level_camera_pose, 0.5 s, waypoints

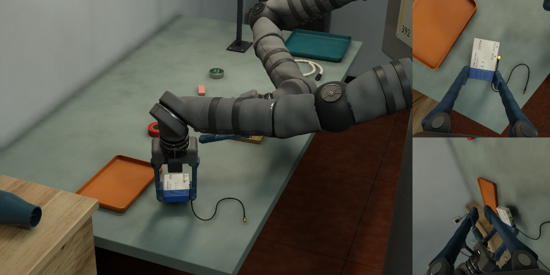R -3 829 1465, -90 43 4, 41 88 -26, 14. L -61 911 1326, 0 97 26, 100 -2 4, 58. Camera 965, 0 50 87, 100 -1 0
R499707616410543504541588474014 L485728582500597526600498504058

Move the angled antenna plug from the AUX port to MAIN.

R505717598403519482519598502014 L489717581509595528597485519049
